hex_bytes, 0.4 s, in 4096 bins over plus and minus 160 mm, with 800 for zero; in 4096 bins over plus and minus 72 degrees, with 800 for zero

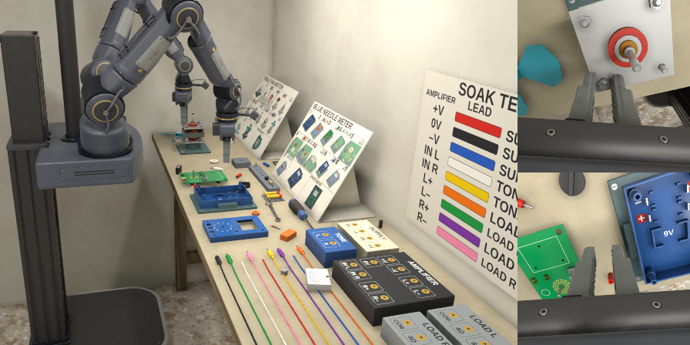R -86 531 1626, 0 100 0, 8 0 -100, 16. L -283 529 2089, 0 100 0, -6 0 -100, 16. Base. Camera 646, 1 34 94, 100 -3 0

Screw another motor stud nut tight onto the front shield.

800800800800800800DA57FD8088078028002A8DA8800800800
